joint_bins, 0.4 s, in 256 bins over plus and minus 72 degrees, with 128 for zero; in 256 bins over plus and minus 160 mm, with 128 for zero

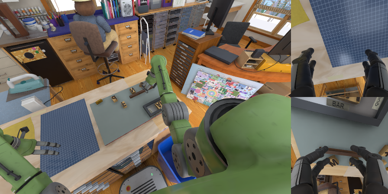R joints 16 6 74 27 50 -119 -83, 606 -309 90, 21 11 -97, -32 95 4, 56, tips 18 -36 147, 18 36 147, -18 35 146, -18 -35 147. L joints 28 -22 86 52 65 -154 117, 436 384 96, 2 1 -100, -18 -98 -1, 126, tips 18 74 147, 18 -74 147, -18 -74 147, -18 74 147. Torso joints 776. Base. Head -26 51. Camera 102 -34 697, 56 -27 -78, -44 -90 0

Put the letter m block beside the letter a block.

113 152 104 120 80 163 201 114 128 128 128 128 128 128 128 128 128 128 128 128 128 128 129 127 127 129 127 255 128 128 128 128 128 128 128 128 128 128 128 128 127 128 128 128 128 128
